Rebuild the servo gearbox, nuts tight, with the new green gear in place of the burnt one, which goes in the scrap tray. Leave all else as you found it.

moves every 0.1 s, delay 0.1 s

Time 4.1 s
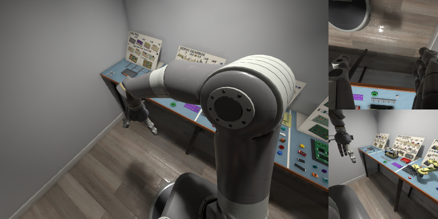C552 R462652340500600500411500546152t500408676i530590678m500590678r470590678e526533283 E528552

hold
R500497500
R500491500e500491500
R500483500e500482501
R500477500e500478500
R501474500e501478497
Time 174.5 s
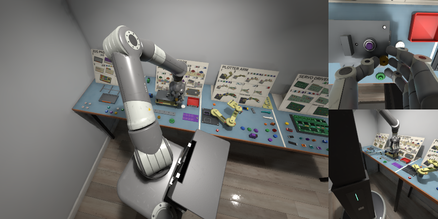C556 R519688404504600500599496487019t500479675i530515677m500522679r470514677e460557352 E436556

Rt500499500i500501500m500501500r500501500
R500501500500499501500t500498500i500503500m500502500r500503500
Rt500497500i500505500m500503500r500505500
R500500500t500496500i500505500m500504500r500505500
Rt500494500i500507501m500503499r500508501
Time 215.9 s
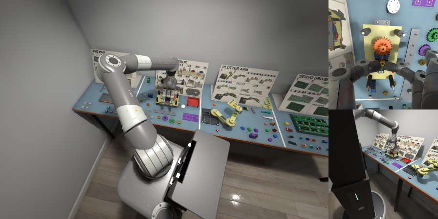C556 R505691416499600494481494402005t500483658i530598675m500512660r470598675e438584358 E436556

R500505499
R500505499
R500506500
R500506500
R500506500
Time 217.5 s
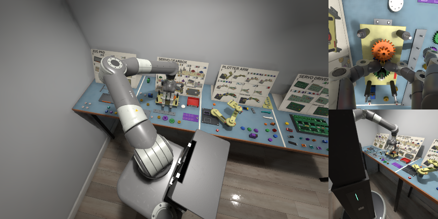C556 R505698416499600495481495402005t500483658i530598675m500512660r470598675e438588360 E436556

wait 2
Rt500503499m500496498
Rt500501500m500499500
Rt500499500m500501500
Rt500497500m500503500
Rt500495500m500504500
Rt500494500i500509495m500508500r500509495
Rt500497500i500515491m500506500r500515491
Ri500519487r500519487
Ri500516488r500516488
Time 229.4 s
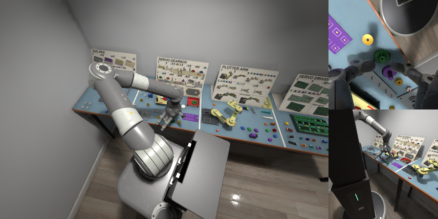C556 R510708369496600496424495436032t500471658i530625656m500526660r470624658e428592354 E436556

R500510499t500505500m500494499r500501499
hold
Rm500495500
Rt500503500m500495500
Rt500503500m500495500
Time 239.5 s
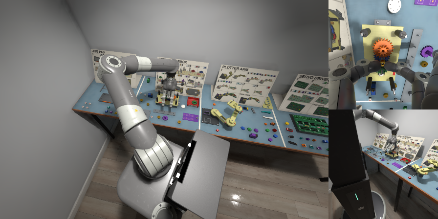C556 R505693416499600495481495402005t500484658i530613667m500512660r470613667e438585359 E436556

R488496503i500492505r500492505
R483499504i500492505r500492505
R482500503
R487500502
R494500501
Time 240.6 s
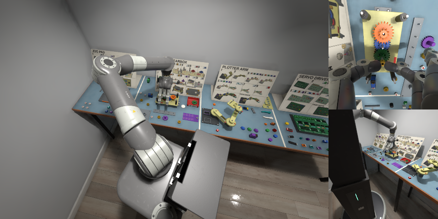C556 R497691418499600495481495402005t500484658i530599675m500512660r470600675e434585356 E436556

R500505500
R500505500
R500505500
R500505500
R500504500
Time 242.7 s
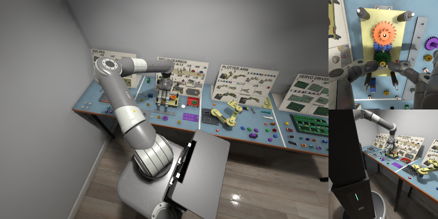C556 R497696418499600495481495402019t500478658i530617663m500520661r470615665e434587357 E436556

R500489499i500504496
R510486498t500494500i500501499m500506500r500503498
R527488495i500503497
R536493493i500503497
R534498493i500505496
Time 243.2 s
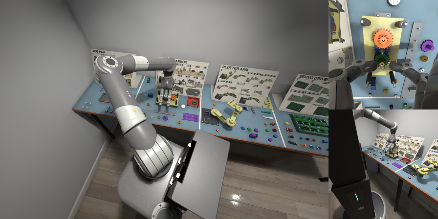C556 R503691417499600495481495402027t500474658i530621660m500524661r470625657e437584358 E436556

R523504495
R510510497
R502510499
hold
hold
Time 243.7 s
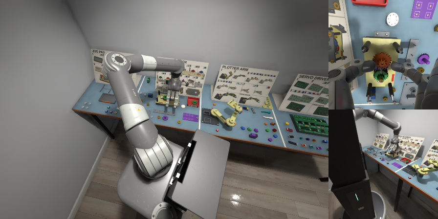C556 R513693414499600495481495402031t500471658i530623658m500526661r470624657e443585361 E436556

hold
hold
Rt500507500i500501499m500494500
hold
hold
Ri500502498m500494499
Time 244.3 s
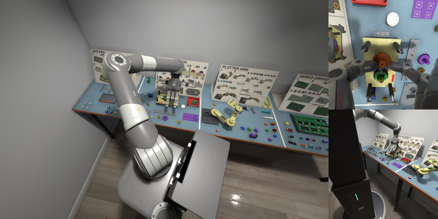C556 R513693414499600495481495402024t500475658i530623659m500522661r470624657e443585361 E436556

Rt500499500m500494500
Rt500497500
Rm500495500
Rm500494499
Rt500502499m500498499
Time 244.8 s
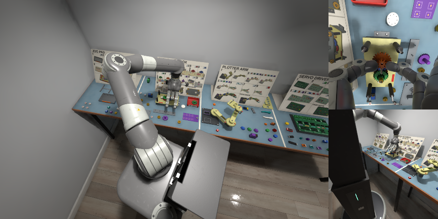C556 R513693414499600495481495402017t500476658i530622659m500515661r470624657e443585361 E436556

Rt500504498i500501499m500496497r500499501
Rt500506498i500497503m500494496r500494505
Ri500493506r500490508
Ri500491507m500492496
Ri500491507r500492506
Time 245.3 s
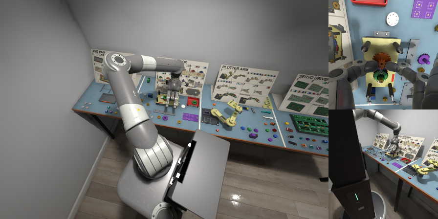C556 R513693414499600495481495402015t500477658i530619662m500515660r470619662e443585361 E436556

R500498500i500493505r500492505
R500493501i500495503r500492505
R500490501r500492505
R500488500i500497502r500492505
R496491501i500494503r500492505
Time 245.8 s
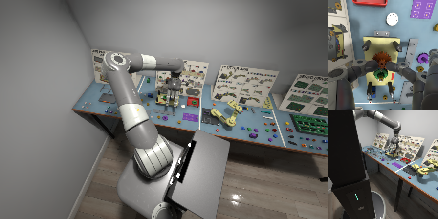C556 R513691415499600495481495402015t500477658i530608670m500515660r470607670e443583361 E436556

R489496502r500493504
R483499503
R482500503i500495502
R486500503i500495503
Rt500505497i500494503r500499500
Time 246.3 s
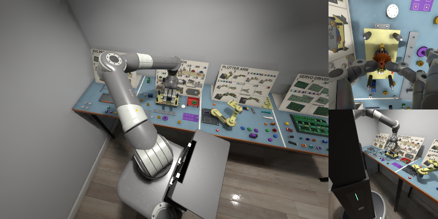C556 R507688416499600495481495402015t500477658i530601673m500515660r470598675e439582358 E436556

R499500500
hold
Rm500493497r500497501
R500501499
R499503499
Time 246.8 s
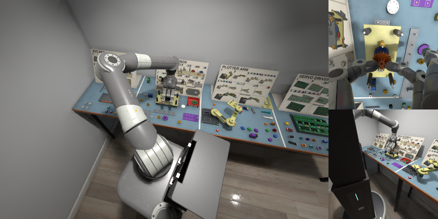C556 R505688416499600495481495402015t500477658i530595676m500515660r470597676e438582358 E436556

R499505499
R499505499
R500505500
R500505500
R500505500
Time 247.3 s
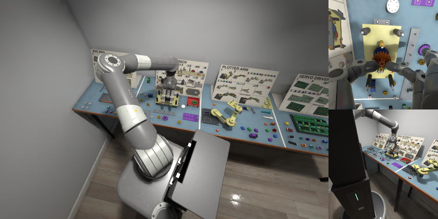C556 R505691416499600495481495402015t500477658i530595676m500515661r470595676e438584358 E436556

R500505500
R500505499500497500500
R500504499500493500500
R500504500500491500500
R500505500500489500500
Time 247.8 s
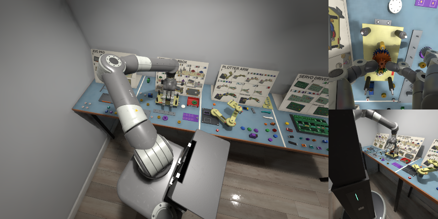C556 R505693416499600495486495401015t500477658i530595676m500515661r470595676e438585359 E436556

R499506499500489500500
R500499500500504500500
hold
hold
hold
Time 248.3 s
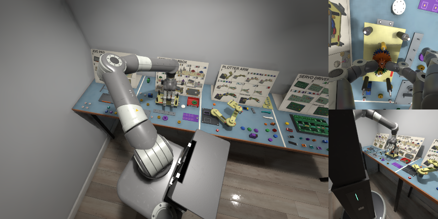C556 R505694416499600495491495401015t500477658i530595676m500515661r470595676e439584359 E436556

hold
R500500500
R500500500500497500500
R500499500500491500500
R501499500500487500500
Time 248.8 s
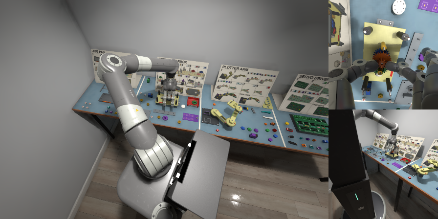C556 R505694416499600495493495400015t500477658i530595676m500515661r470595676e439584359 E436556

R501501500500488500500
R500503500500489500500
R500503500500489500500
R500503500500489500500
R500504500500490500500
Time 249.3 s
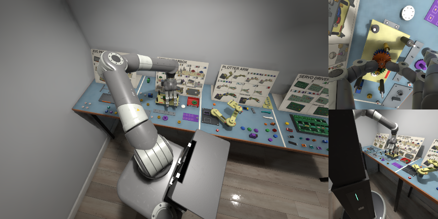C556 R505694416501600495515495401015t500477658i530595676m500515661r470595676e441581359 E436556

R500504500500492500500
R501503500500495500500
hold
R500500500500501500500
hold
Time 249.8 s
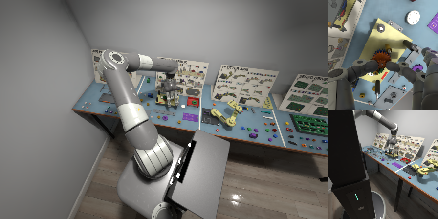C556 R505695416501600495527495404015t500477658i530595676m500516661r470595676e442580359 E436556

hold
hold
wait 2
R500500500500503500500
R500499500500510500500
R500499500500514500500
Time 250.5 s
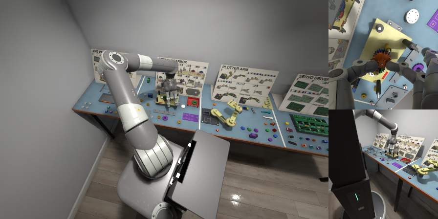C556 R505695416501600495522495403015t500477658i530595676m500516661r470595676e441581359 E436556

R500501500500515500500
R499502500500516500500t500504499i500499500m500491495
R499501500500516500500
R500501500500512500500
R500501500500506500500
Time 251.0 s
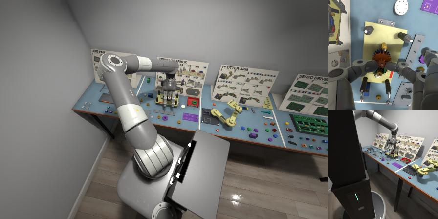C556 R505695416500600495493495400015t500477658i530594676m500515661r470595676e439584359 E436556

hold
R500501501
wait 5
R500500500
hold
hold
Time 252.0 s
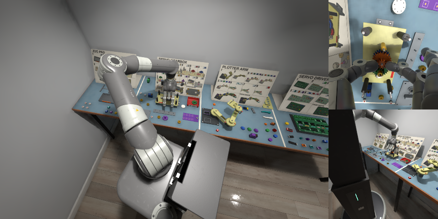C556 R505695416499600495490495401015t500477658i530594676m500515661r470595676e439585359 E436556

hold
Rt500504498m500493496
Rt500502499m500497498
Rt500499500m500501500
Rt500498500m500502500
Rt500496500m500503500
Rt500494500i500506497m500508500r500505497
Rt500494500i500516491m500510500r500516491
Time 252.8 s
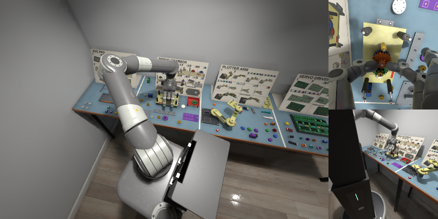C556 R505696416499600495490495401018t500475658i530594676m500517661r470595676e439585359 E436556

Rt500497500i500517491r500520488
Ri500516490r500519488
Ri500514490r500512492
Ri500513490r500509494
Rr500507495
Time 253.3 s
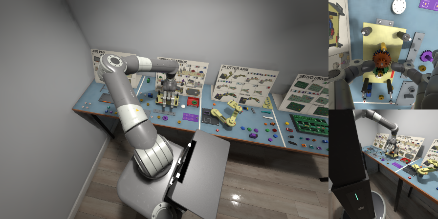C556 R505696416499600495490495401032t500471658i530615665m500526661r470617663e439585359 E436556

Rr500505496
R500496500
R500490500t500502499i500501499m500498499
R497487489t500506499m500494499
R494488473
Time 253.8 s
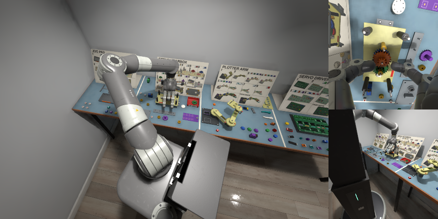C556 R505694416499600495490495401032t500471658i530624658m500526661r470624658e439584359 E436556

R491491459t500504500m500496500
R491494452t500499500m500500501
R490499450t500501499i500498502m500495498r500499501
R490505450499501500500t500502500i500501500m500499500r500500499
R490511454t500504498i500498502m500493497r500499501
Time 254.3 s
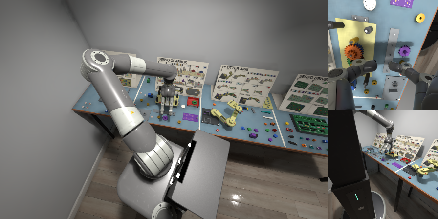C556 R501690394499600496490496401023t500475658i530624657m500521660r470624657e430573347 E436556

R491516459t500502500i500499500m500502501r500501499
R494517472i500500499m500502501r500504496
R497514486i500504496r500503497
R500509495i500503497r500503497
hold
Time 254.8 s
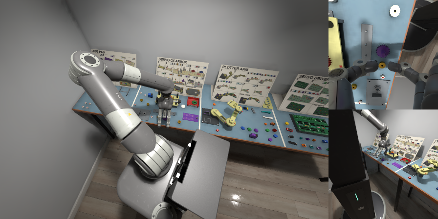C556 R497697376499600496489496401019t500478657i530620661m500520660r470622659e425572342 E436556

Ri500503497r500504496
Ri500503497
Ri500503497
R499504500
R499511500i500503497
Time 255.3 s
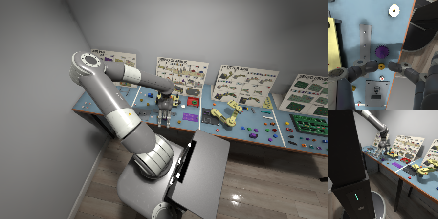C556 R497698376499600495489495401019t500478657i530617663m500520660r470622659e425572342 E436556

R499516500
R500519499i500505496r500503498
R500518499
R500514500t500501500i500509492m500498500
R500508500t500505500m500495500
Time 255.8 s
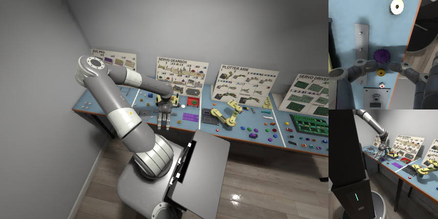C556 R497707375499600495489495401019t500478657i530619662m500520660r470624658e425578346 E436556

hold
Rm500495500
Rt500503500m500495500
Rt500503500m500495500
Rt500503500m500495500
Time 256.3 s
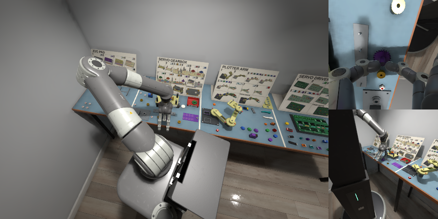C556 R497709375499600495489495401008t500483658i530621660m500513660r470625657e425580347 E436556

Rt500499500m500499500
Rt500501499i500503498m500497498r500498501
Rt500503498i500499501m500494496r500493506
Ri500494505r500493506
R500496500t500504498i500492506m500493496r500492506
R500489500i500491507r500492506
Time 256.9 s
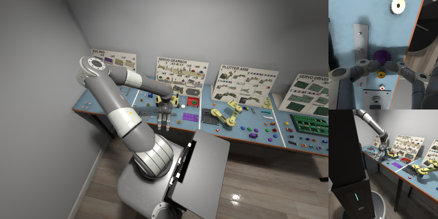C556 R497709375499600495489495401006t500483658i530621661m500512660r470620661e425580347 E436556

R500485500i500492506r500492506
R500485500i500492505r500492505
R500491500i500494504r500492505
R501496500r500492505
Ri500495503r500492505
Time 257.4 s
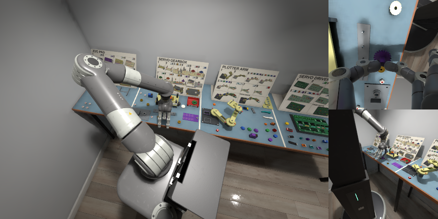C556 R497702375499600495489495401006t500483658i530607671m500512660r470607669e425575344 E436556

R500500500i500496502r500492504
Rr500493503
R502498504i500497501r500495502
R504495510i500496502r500497502
R508489521500501500500
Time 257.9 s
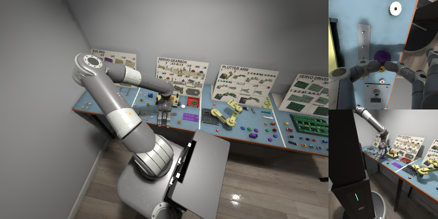C556 R497702376499600495489495401006t500483658i530602673m500512660r470597675e426575344 E436556

R513484531500502500500i500495502
R517480539500503500500
R519478543500503500500
R518477544500502500500i500498501m500493497
R518477544500502500500
